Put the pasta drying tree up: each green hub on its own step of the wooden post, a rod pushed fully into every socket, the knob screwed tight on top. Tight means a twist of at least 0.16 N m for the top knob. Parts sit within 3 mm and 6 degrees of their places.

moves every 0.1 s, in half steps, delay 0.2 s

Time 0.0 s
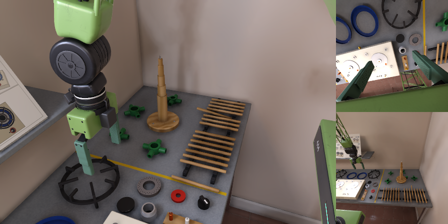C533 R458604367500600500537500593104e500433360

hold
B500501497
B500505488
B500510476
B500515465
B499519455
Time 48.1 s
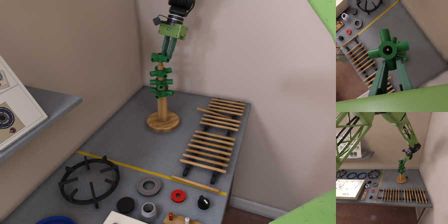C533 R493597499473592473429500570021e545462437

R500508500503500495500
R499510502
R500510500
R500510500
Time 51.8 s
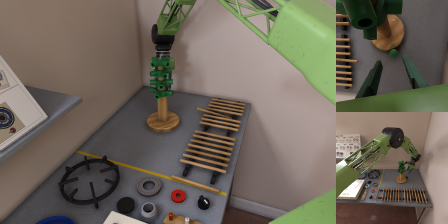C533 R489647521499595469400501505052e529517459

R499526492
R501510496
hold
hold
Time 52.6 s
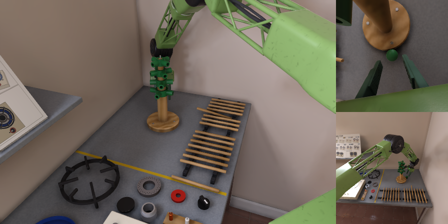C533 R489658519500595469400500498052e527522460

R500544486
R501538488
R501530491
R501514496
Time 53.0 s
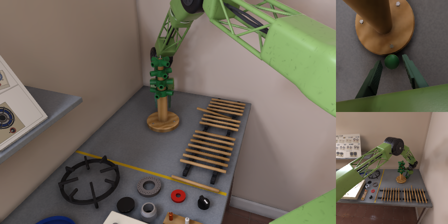C533 R489668516500595469400500498052e526528461

hold
hold
R500500500
R500500500501500498460
R500500500501500498460
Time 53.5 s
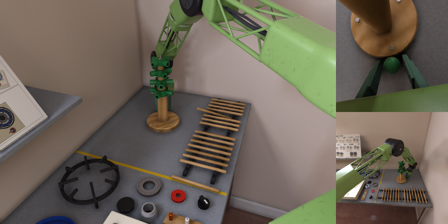C533 R489670516500595469400500498052e526529461

R500500500500500500460
R500500500500500500463
hold
hold
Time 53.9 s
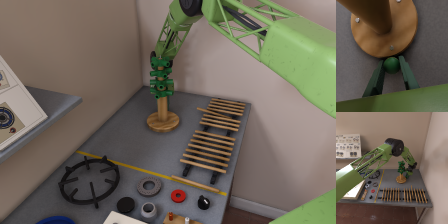C533 R489670516501595469400501499034e525529461

R500494500
R500472500
R500446500
R502414501
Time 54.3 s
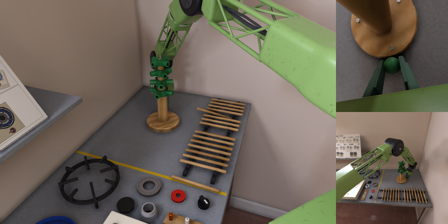C533 R489667516501595470400501499033e526526461

R502394501500498500500
R501382513
R500382524498496499500
R500382527
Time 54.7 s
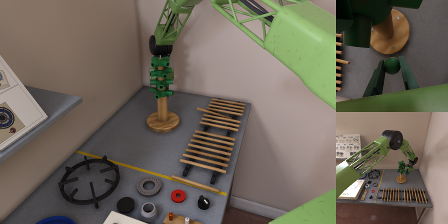C533 R489645517501596470400500498033e528510457

R500380520497496500500
R499376504499494502500
R499380492500494500500
R499384470
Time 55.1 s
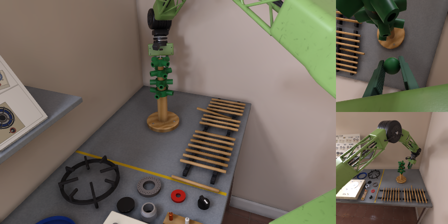C533 R489618521502595470400500494033e531496452

R500390451498494499500
R501402430498492499500
R500420414500492500500
R499442411500494500500
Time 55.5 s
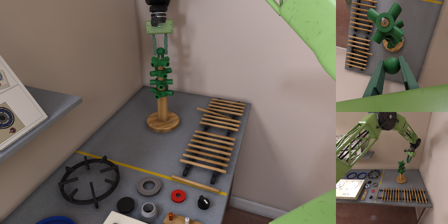C533 R489594511503595470401500490033e533475441

R501464422498496499500
R502492450
R500510476498498499500
R499512492
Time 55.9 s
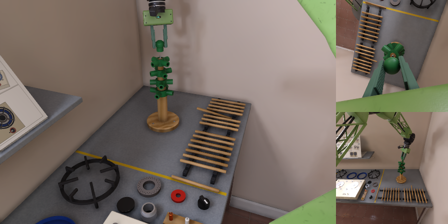C533 R490585494505595470401500486033e534460430

hold
hold
hold
hold
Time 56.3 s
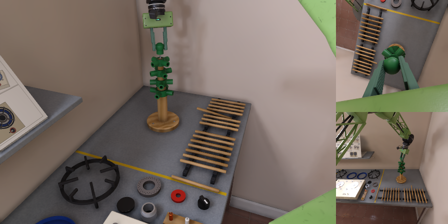C533 R490587493505595470401501486033e533460430

R500502500
R501508498499500502500
R501512498
R500510500
R499510502
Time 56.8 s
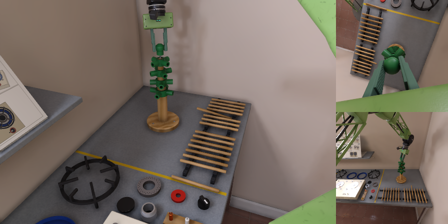C533 R490588493504595469401500486033e533461430

R500512500
R500510500
R500508500
R500508500
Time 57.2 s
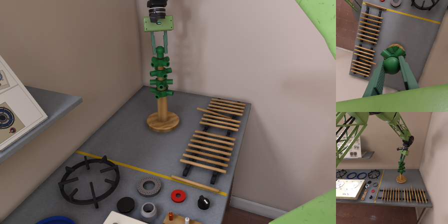C533 R490591493504595469401500486033e533462431

hold
hold
R500500500
hold
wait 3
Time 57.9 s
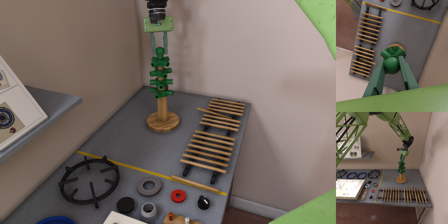C533 R490591493505595469401500486033e533462431

hold
R500500503500500500510
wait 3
R499488502
R497466510
